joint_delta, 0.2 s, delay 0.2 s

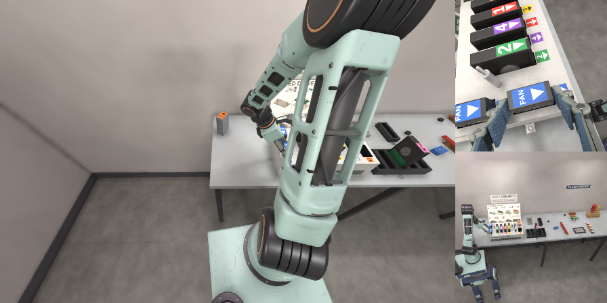R joints 22 26 20 125 -60 54 -38, 394 -189 137, -8 -58 -81, -99 14 0, 69. Torso joints 360. Base. Head -9 53. Camera -6 123 688, 60 -9 -79, -15 -99 0

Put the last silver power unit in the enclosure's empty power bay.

R511480507498522503470506 B500500500
